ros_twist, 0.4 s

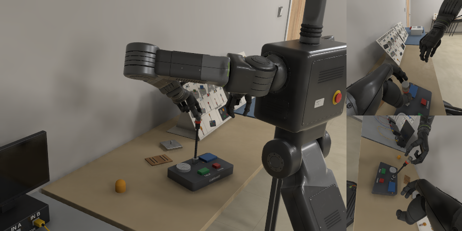R 320 -99 224, 0 0 -100, 39 92 0, 40, tips 15 19 124, 24 74 125, 6 74 126, -10 40 66, -21 39 59. L 350 107 250, -37 -39 -85, -73 69 0, 34, tips 15 -22 124, 24 -71 125, 6 -71 125, -10 -40 66, -22 -39 60. Base. Camera -694 1148 799, 70 -62 -35, -65 -76 5

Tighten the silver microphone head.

right_twist: {linear: {x: 0.001, y: 0.000, z: 0.000}, angular: {x: 0.00, y: 0.00, z: 0.00}}
right_gripper: {position: 0.040}
right_thumb: {thumb_x: 0.000, thumb_y: 0.000, thumb_z: 0.000}
right_index: {index_x: 0.000, index_y: 0.000, index_z: 0.000}
right_middle: {middle_x: 0.000, middle_y: 0.000, middle_z: 0.000}
right_ring: {ring_x: 0.000, ring_y: 0.000, ring_z: 0.000}
right_little: {little_x: 0.000, little_y: 0.000, little_z: 0.000}
left_twist: {linear: {x: 0.001, y: 0.000, z: 0.000}, angular: {x: 0.00, y: 0.01, z: 0.03}}
left_gripper: {position: 0.035}
left_thumb: {thumb_x: 0.000, thumb_y: 0.000, thumb_z: 0.000}
left_index: {index_x: 0.000, index_y: 0.000, index_z: 0.000}
left_middle: {middle_x: 0.000, middle_y: 0.000, middle_z: 0.000}
left_ring: {ring_x: 0.000, ring_y: 0.000, ring_z: 0.000}
left_little: {little_x: 0.000, little_y: 0.000, little_z: 0.000}
cmd_vel: {linear: {x: 0.000, y: 0.000}, angular: {z: 0.000}}
